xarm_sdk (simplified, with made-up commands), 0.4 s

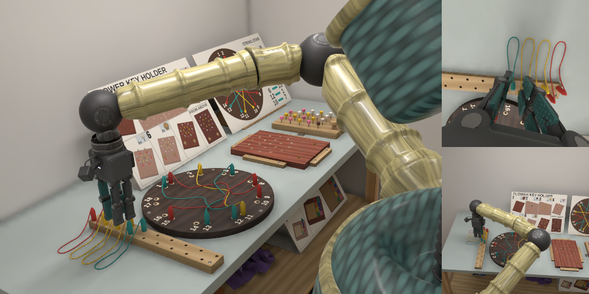R 742 -169 86, 0 -1 -100, 98 -18 0, 23. Camera -7 452 618, 55 -74 -39, -82 -57 -6
arm.set_servo_cartesian([742.4, -169.4, 86.0, -179.8, 0.4, 79.4])
arm.set_gripper_position(174)

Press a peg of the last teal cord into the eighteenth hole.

arm.set_servo_cartesian([742.4, -167.5, 85.6, -179.8, 0.4, 79.4])
